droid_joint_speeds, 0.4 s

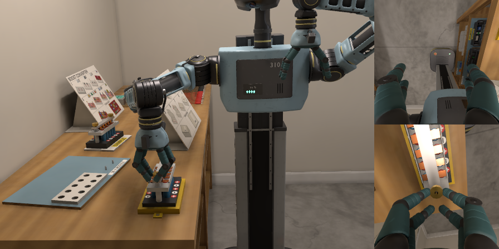R joints 74 45 -59 72 -107 104 122, 566 -331 974, 0 0 -100, 18 98 0, 19, tips 19 -18 131, 19 18 131, -19 12 129, -19 -12 129. L joints 137 40 -92 116 -45 99 -11, 308 101 1187, 0 0 -100, 0 -100 0, 112, tips 19 66 131, 19 -66 131, -19 -66 131, -19 66 131. Torso joints 686. Base. Camera 1532 -133 1390, -96 -10 -28, -9 99 -5

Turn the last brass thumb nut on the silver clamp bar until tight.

[-0.07, 0.05, 0.09, 0.07, -0.03, 0.03, 1.13, 0.96, 0.000, 0.000, 0.000, 0.000, 0.000, 0.000, 0.000, 0.000, 0.000, 0.000, 0.000, 0.000, 0.00, 0.00, 0.00, 0.00, 0.00, 0.00, 0.00, 0.00, 0.000, 0.000, 0.000, 0.000, 0.000, 0.000, 0.000, 0.000, 0.000, 0.000, 0.000, 0.000, 0.000, 0.000, 0.000, 0.000]
